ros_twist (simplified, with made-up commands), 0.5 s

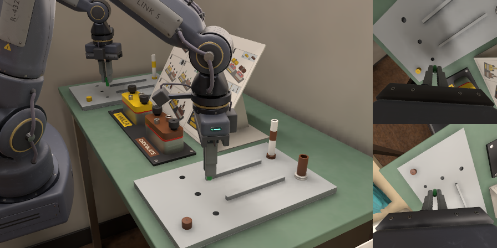R 385 -390 82, 0 0 -100, 38 92 0, 10. L 381 283 71, 0 1 -100, 77 -63 0, 10. Base. Camera 83 -877 439, 42 80 -42, 88 -47 -1

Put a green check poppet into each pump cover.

right_twist: {linear: {x: 0.038, y: 0.219, z: 0.035}, angular: {x: -0.01, y: 0.00, z: 1.47}}
right_gripper: {position: 0.000}
left_twist: {linear: {x: 0.041, y: -0.140, z: 0.068}, angular: {x: -0.01, y: 0.01, z: 0.54}}
left_gripper: {position: 0.000}
cmd_vel: {linear: {x: 0.000, y: 0.000}, angular: {z: 0.000}}
